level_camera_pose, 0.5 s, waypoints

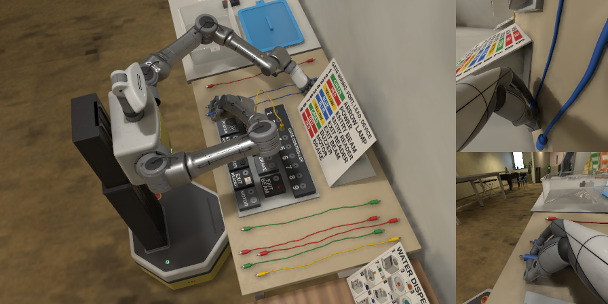R -279 1574 1254, -64 76 -10, -18 -2 98, 1, tips 18 39 122, 19 64 123, 7 49 68, -11 46 60. L 208 1571 1351, 76 64 11, -19 6 98, 2, tips 18 -37 122, 20 -62 123, 7 -49 68, -11 -46 60. Base. Camera 2399, -10 83 55, 99 13 0
R430893564436576490482498598001t500500500i500500500m500500500r500500500 L552893588576564511481506598002t500500500i500500500m500500500r500500500 B500500500

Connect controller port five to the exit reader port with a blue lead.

R441855571451587497463482591000t501511495i502490495r500499500 L540856590559581507477508597000t503477490i503520487r500501500
